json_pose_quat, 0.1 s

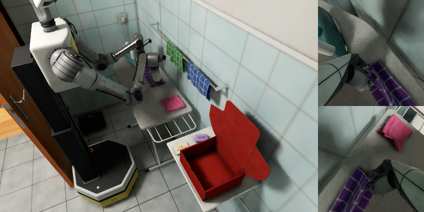R 598 90 75, 3 70 -71, 2 -71 -70, 0, tips 18 48 133, 25 60 136, 6 57 134, -11 53 132. L 599 285 75, 3 -70 -71, -3 -71 70, 0, tips 18 -47 133, 24 -58 135, 7 -57 134, -11 -54 131. Base. Camera 183 -1079 999, 24 67 -70, 92 -39 -6
{"right": {"position": [0.598, 0.090, 0.075], "rotation": [0.381, -0.924, -0.002, -0.019], "gripper": 0.000, "thumb": [0.018, 0.048, 0.133], "index": [0.025, 0.060, 0.136], "middle": [0.006, 0.057, 0.134], "ring": [-0.011, 0.053, 0.132]}, "left": {"position": [0.599, 0.285, 0.075], "rotation": [0.380, 0.925, -0.010, 0.018], "gripper": 0.000, "thumb": [0.018, -0.047, 0.133], "index": [0.024, -0.058, 0.135], "middle": [0.007, -0.057, 0.134], "ring": [-0.011, -0.054, 0.131]}, "base": [0.000, 0.000, 0.000]}

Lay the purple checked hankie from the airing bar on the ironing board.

{"right": {"position": [0.591, 0.090, 0.064], "rotation": [0.382, -0.924, 0.002, -0.011], "thumb": [0.019, 0.064, 0.126], "index": [0.023, 0.047, 0.130], "middle": [0.006, 0.053, 0.132], "ring": [-0.011, 0.054, 0.132]}, "left": {"position": [0.591, 0.286, 0.064], "rotation": [0.382, 0.924, -0.005, 0.005], "thumb": [0.019, -0.063, 0.126], "index": [0.022, -0.046, 0.130], "middle": [0.006, -0.054, 0.133]}}
